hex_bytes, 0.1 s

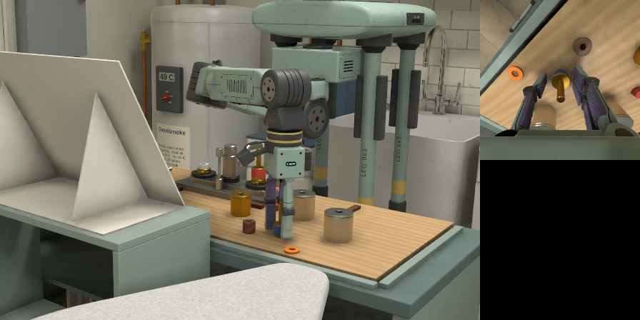R 82 376 1155, 0 100 0, -23 1 97, 47. Camera 412, 0 22 98, 100 -2 0

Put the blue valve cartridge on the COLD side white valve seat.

800800800800800800D49
